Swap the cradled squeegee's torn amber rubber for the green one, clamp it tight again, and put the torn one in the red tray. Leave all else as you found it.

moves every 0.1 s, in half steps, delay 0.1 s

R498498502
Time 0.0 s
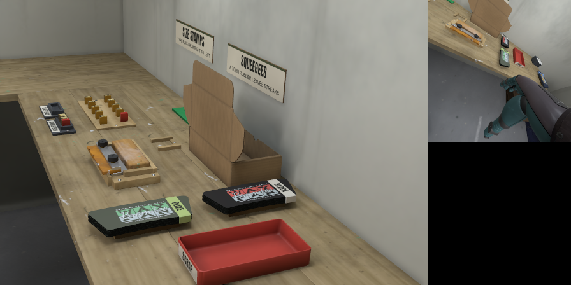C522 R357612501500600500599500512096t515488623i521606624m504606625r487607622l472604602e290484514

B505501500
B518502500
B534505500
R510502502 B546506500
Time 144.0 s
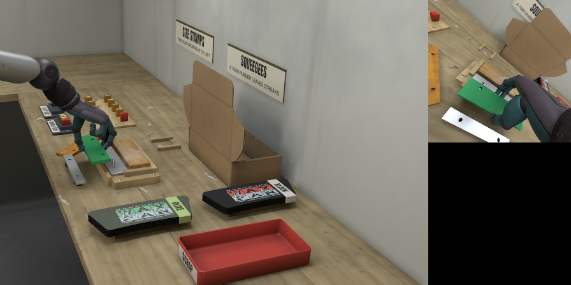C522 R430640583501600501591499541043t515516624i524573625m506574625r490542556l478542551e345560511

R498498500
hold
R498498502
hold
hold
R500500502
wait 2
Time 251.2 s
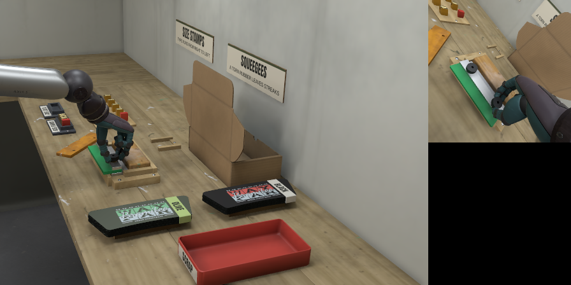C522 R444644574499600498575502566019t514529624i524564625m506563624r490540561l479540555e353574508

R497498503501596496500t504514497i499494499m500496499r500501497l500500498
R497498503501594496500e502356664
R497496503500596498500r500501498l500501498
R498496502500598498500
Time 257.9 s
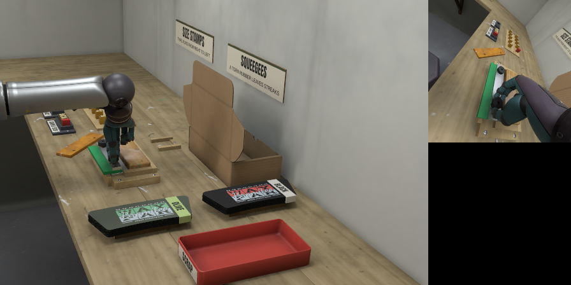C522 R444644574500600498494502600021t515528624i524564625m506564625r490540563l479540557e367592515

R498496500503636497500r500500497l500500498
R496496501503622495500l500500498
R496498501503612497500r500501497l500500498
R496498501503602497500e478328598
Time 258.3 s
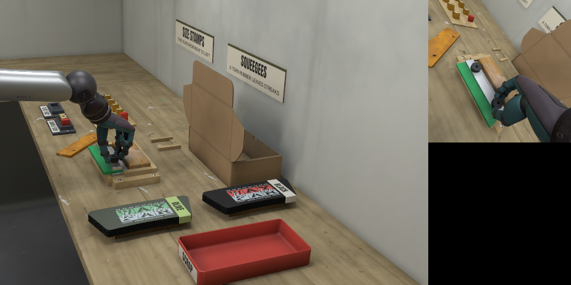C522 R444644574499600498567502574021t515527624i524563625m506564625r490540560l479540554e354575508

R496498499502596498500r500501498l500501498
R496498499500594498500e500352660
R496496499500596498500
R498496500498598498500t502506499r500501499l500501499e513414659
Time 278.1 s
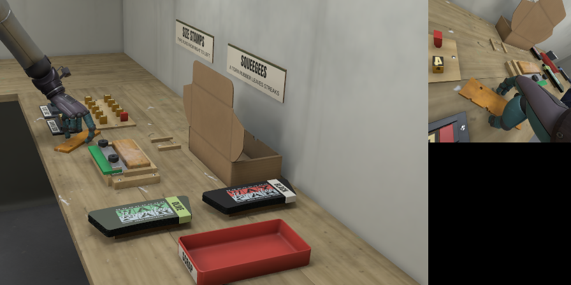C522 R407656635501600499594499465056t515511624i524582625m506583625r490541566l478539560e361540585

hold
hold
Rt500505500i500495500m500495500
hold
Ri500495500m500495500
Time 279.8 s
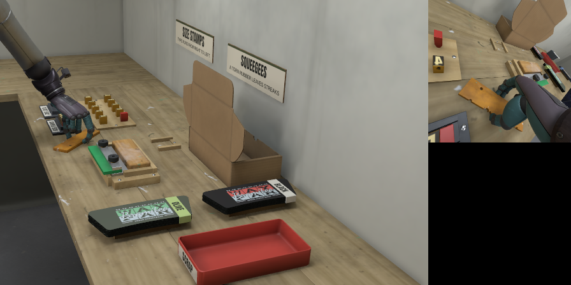C522 R407656635501600500594499465043t515515624i523573625m507573625r491540561l479539555e361540585

R498446498
R498438498r499501497l500501498
R498424500
R498414498e455466471
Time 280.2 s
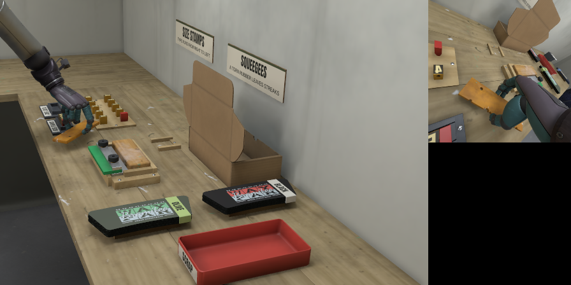C522 R407647635502600500594499465043t514515624i523573625m507573625r490541557l479540553e357536583

R498406498i500492499r500501499l500501499
R498408498
R498424500
R498446500r500502499l500501499
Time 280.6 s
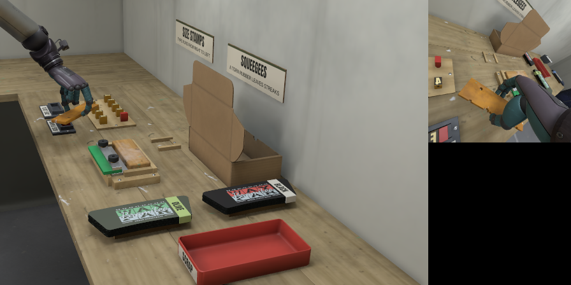C522 R407632635502600500594499465043t514515624i524573625m507573625r490542556l478541552e348530578

R498468500
R498484498
hold
hold
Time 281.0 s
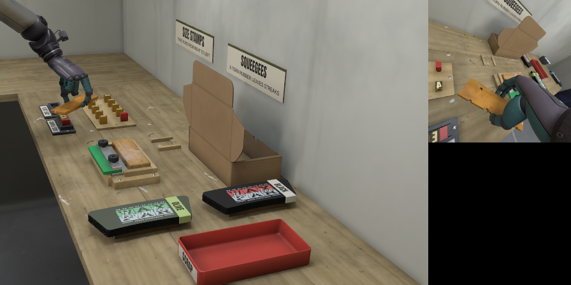C522 R407627636502600500594499465043t514515624i524573625m507573625r490543556l478542551e344527577

hold
B503498500
B509491500
B518481500
B527472500
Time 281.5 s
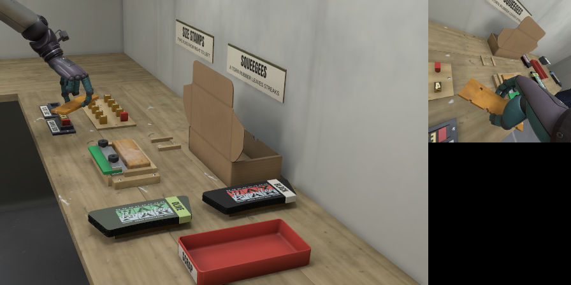C522 R408627635502600500594498465043t514515624i524573625m507573625r490543556l478542551e346527575

B535465500
B540459499
B542456499
Rt502519497 B542456500
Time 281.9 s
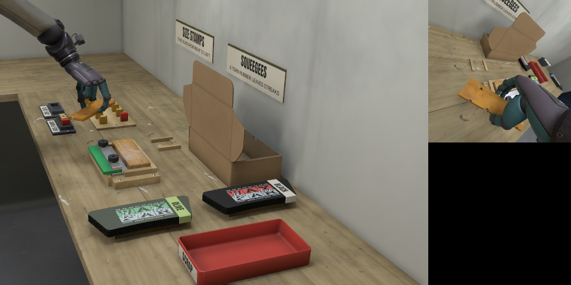C522 R425627621502600500594498465043t514515624i524573625m507573625r490543556l478542551e362527562

B541459500
B537463500
B530469500
B522477500
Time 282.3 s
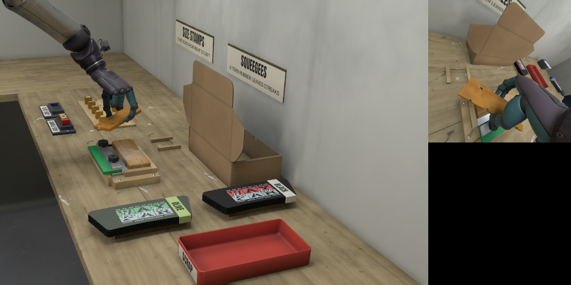C522 R445627605501600500594499465043t515515624i524573626m507573625r490543556l478542551e382527547

B513487500
hold
hold
hold
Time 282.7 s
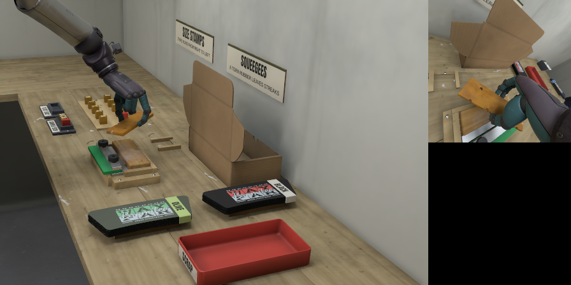C522 R453627599501600500594499465043t515515624i524573626m507573625r490543556l478542551e389527541

hold
hold
hold
hold
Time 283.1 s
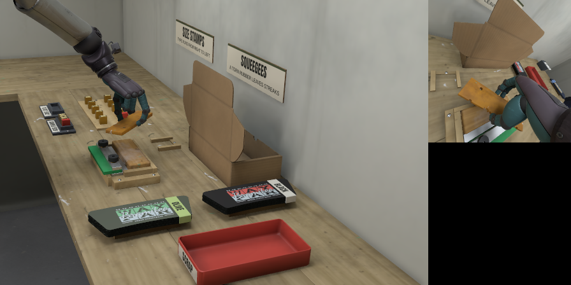C522 R452627600502600500594499465043t515515624i524573626m507573625r490543556l478542551e389527541

R505498489500502500500
R512498476500504500500
R525496452500508500500
R538496433500514500500
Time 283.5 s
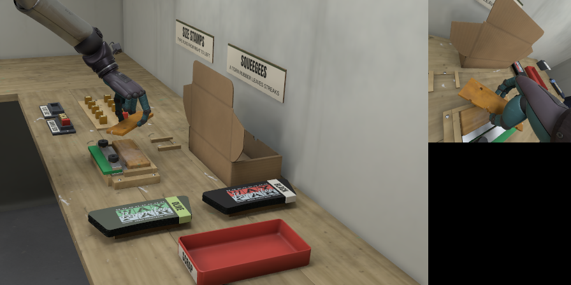C522 R453627598501600500593499464043t515515624i524573626m507573625r490543556l478542551e389527541

R554496408500518500500
R566496390500522500500e502500466
R574496375500524498500e505504462
R577496370500526498500e509508461
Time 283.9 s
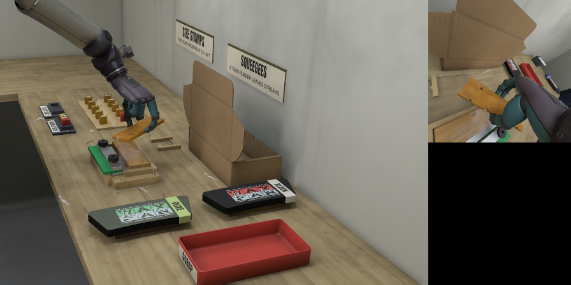C522 R461627585501600500590499456043t515515624i524573626m507573625r490543556l478542551e389527537

R577498368500528500500e514510464
R578498366500528500500e521514464
R578498366500526500500e524516465
R578498366500526498500e527520463
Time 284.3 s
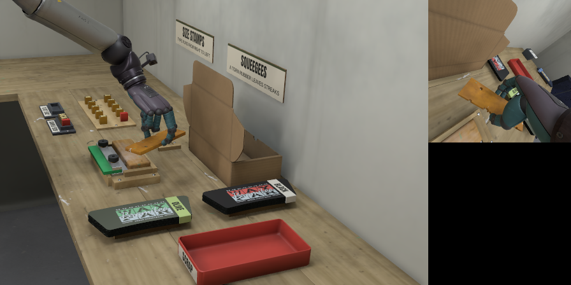C522 R475627564501600500582499443043t515515624i524573626m507573625r490543556l478542551e391528530

R578498366500526498500e533526464
R578498366500526498500e537530463
R578498366500528500500e541536464
R577498368498528500500e545540463
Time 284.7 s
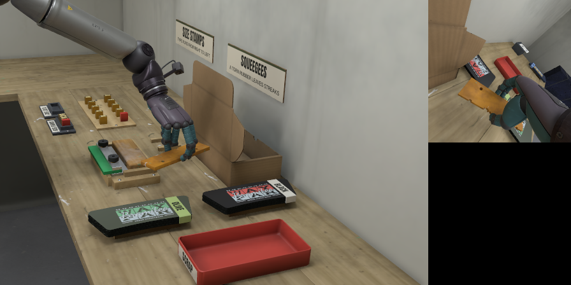C522 R486627545501600500574499432043t515515624i524573626m507573625r490543556l478542551e396532524

R577498368498528500500
R577500368498526498500
R577504368500526498500
R577508370500526498500
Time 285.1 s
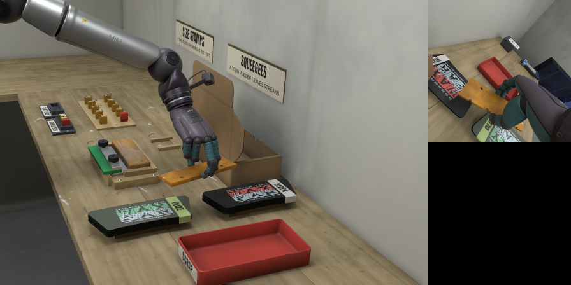C522 R502627520501600500561499420043t515515624i524573626m507573625r490543556l478542551e404539518

R574516371500526500500e563580467
R574522375498524500500e566592470
R565534386498522500500
R555540402498520498500
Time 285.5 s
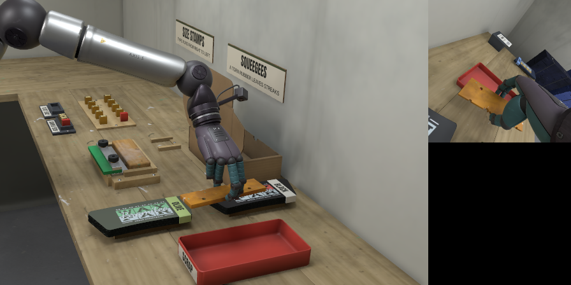C522 R515629499501600500548499412043t515515624i524573626m507573625r490543556l478542551e414552513

R541542427500516498500
R528540449
R515534471498506500500
R507526487
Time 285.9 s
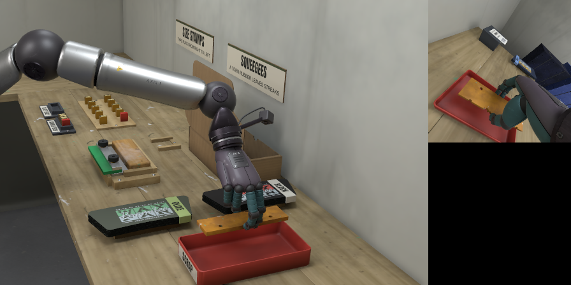C522 R523636485501600500540499408043t515515624i524573626m507573625r490543556l478542551e422565511

hold
hold
R498500502
hold
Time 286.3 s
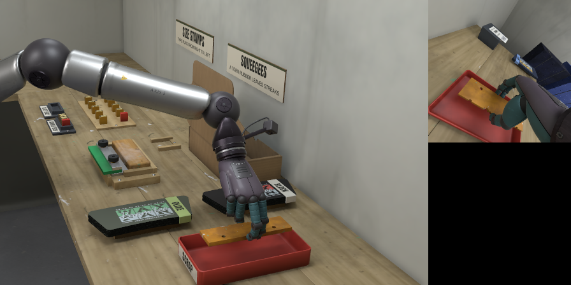C522 R524640483501600499538499408043t515515624i524573626m507573625r490543556l478542551e424568511

hold
hold
Rt503519497i499491498m499491498
hold
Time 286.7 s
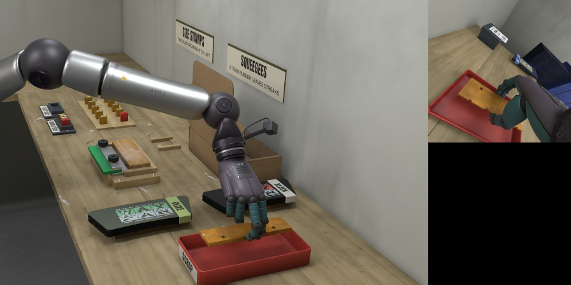C522 R524640483501600499538498408043t515515624i524573626m507573625r490543556l478542551e424568511

hold
hold
hold
R495498503
hold
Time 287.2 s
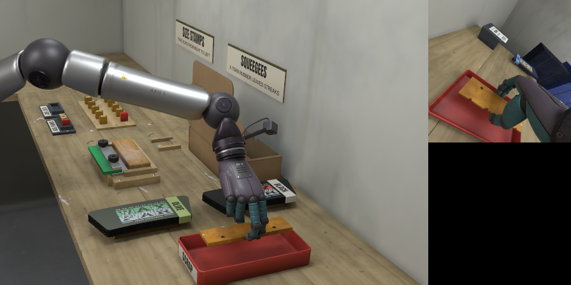C522 R524640483501600499538498408043t516515624i524573625m506573626r490543556l478542551e424568511

Rt500519497
hold
hold
R495502503502498500500
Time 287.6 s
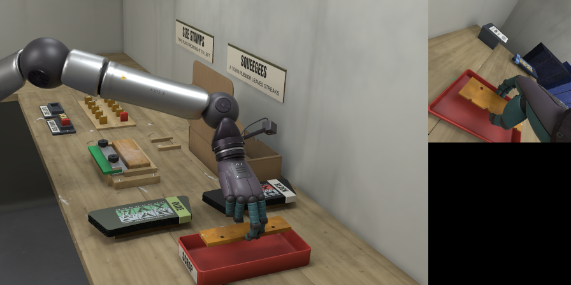C522 R524640484501600499538498408043t515515624i524573625m506573626r490543556l478542551e423568511

R495510505
R492522508502496500500
R491536510500496500500
R492546508500496502500
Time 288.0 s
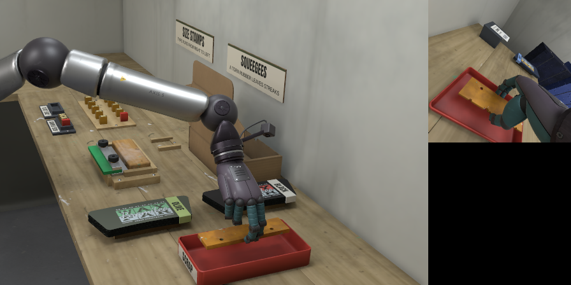C522 R523643484501600500540499408043t515515624i524573625m506573626r490543556l478542551e423568511

R495552505
R497552503e510526494
R497546503
R498530502
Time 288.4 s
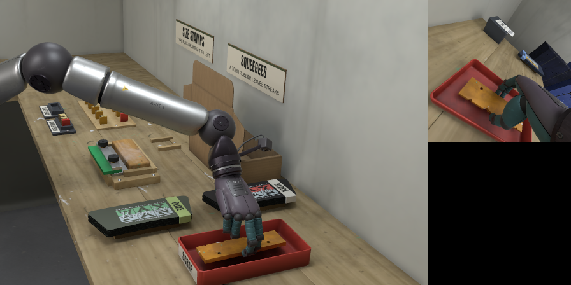C522 R523651485500600499541500409043t515515624i524573625m506573626r490543556l478542551e424570510

R498518500
R498508500
hold
hold
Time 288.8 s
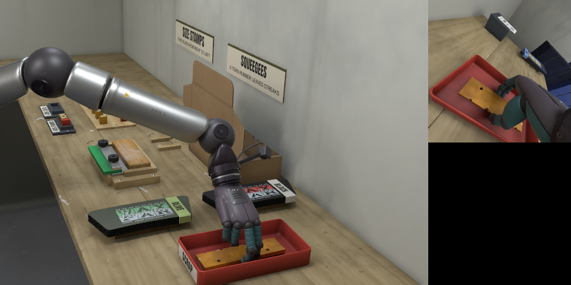C522 R523655485500600499541500409043t515515624i524573625m506573626r490543556l478542551e425572510

hold
Rt500510499i499496499m500496499
Rt501500500i500499500m500499500
Rt500498500i500502500m500502500
Rt500496500i500504500m500504500
Rt500494500i500509500m500510500r500499502l500499501
Rt500496500m500508500r500496504l501497503
Rt500501500i500504500r500499505l501498506
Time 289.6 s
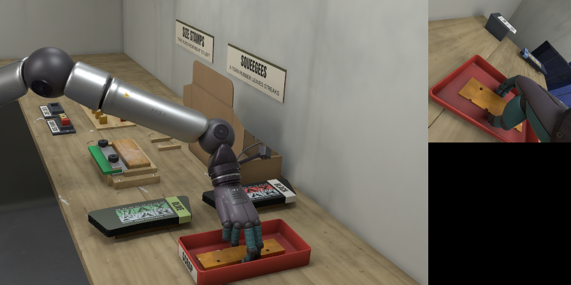C522 R523655485500600499541500409053t515510624i524578625m506578626r490543556l478542551e425572510

Rm500501500r500499503l500500504
Rr500501504l500500503
hold
R498496502r500501503l500500502
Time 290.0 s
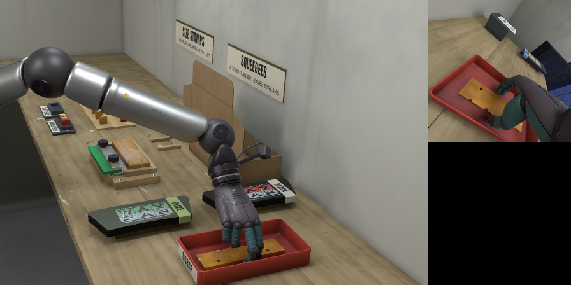C522 R523655485500600499541500409057t515511624i524582625m506583626r490541561l478540556e425572510

R498492502r500500502l500500502
R498480502
R498464500r500499501l501500501
R498444500r500499501
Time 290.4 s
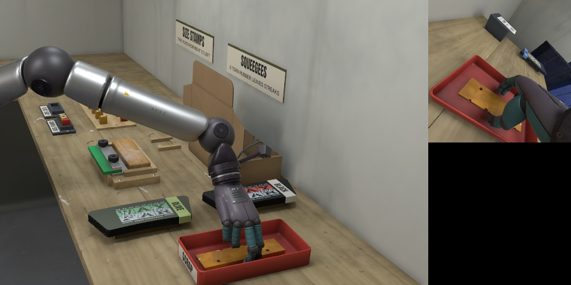C522 R523654485500600499541500409057t515511624i524582625m506583626r490541564l478540559e425572510

R496428501l501499501
R485412503r500499501
R469402509
R447394515e444418493
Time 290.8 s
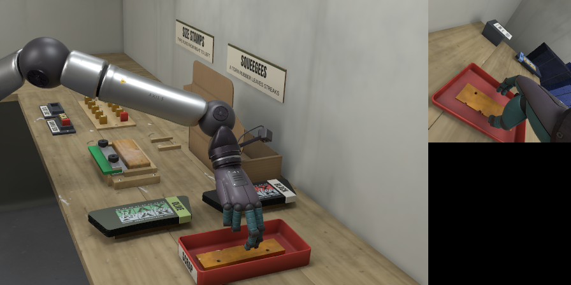C522 R522643486500600499541499409057t515511624i524582625m506583626r490540566l479539560e423567510

R423390523
R408388526502500500500
R401392529
R412408527502500500500
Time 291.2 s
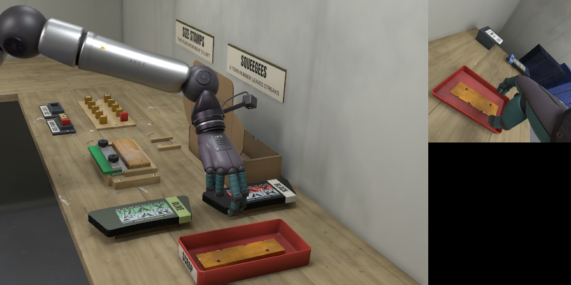C522 R512626489500600499541499409057t515511624i524582625m506583626r490540566l479539560e412551510

R432430519
R456456513
R478476507
hold
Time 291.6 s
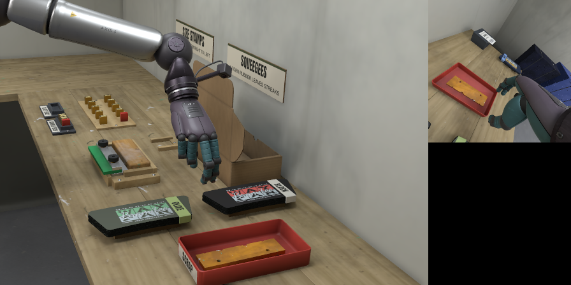C522 R500613492501600500541500409057t515511624i524582625m506583626r490540566l479539560e399538512

hold
hold
hold
hold
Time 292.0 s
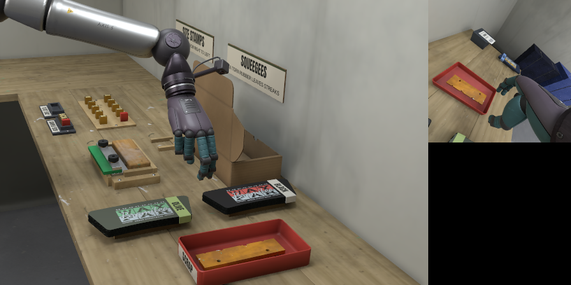C522 R499612493500600500541500409057t515511624i524582625m506583626r490540566l479539560e398538512

hold
hold
hold
hold
